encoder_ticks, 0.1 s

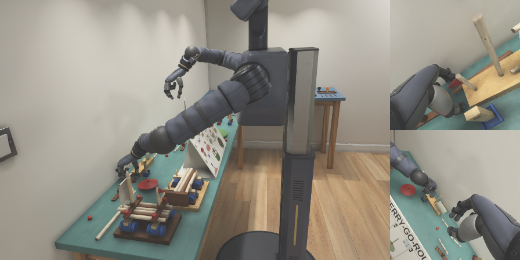R joints 97 58 -81 131 75 -74 50, 451 -150 352, 0 0 -100, 90 43 0, 18, tips 14 30 125, 24 63 125, 7 63 125, -10 40 66, -21 39 60. L joints 60 20 -90 72 24 -55 77, 642 73 18, 7 0 -100, -100 -2 -7, 47, tips 15 -16 124, 23 -78 126, 6 -77 125, -10 -41 67, -22 -39 60. Torso joints 727. Base. Camera 31 1064 620, 25 -91 -33, -97 -24 -7
3155,2712,1128,3534,2907,1203,2611,18,14,30,125,24,63,125,7,63,125,-10,40,66,-21,39,60,2734,2273,1019,2864,2317,1422,2922,47,15,-16,124,23,-78,126,6,-77,125,-10,-41,67,-22,-39,60,727,0,0,2048

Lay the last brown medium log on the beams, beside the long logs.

3155,2712,1128,3534,2907,1203,2611,18,15,30,125,24,63,125,7,64,125,-10,40,65,-21,39,60,2733,2270,1019,2861,2309,1421,2927,41,15,-18,124,23,-77,126,6,-75,125,-10,-41,66,-21,-39,60,727,0,0,2048
